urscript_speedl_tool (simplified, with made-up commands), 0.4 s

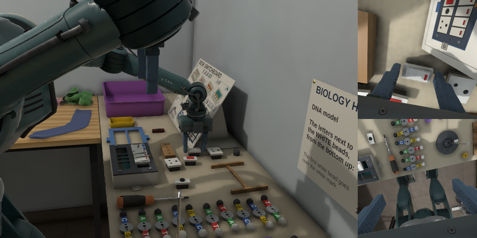R -58 173 681, 0 100 0, 24 0 -97, 110. L 74 531 1117, 0 100 0, 98 0 19, 55. Base. Camera 562, 1 35 94, 100 -4 0

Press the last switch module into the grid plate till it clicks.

right: speedl(in_tool([0.000, 0.000, 0.000, 0.00, 0.00, 0.00]), a=5)
right: rq_move(0)
left: speedl(in_tool([0.000, 0.000, -0.002, 0.00, 0.00, 0.00]), a=5)
left: rq_move(179)
set_base([0.000, 0.000, 0.000])
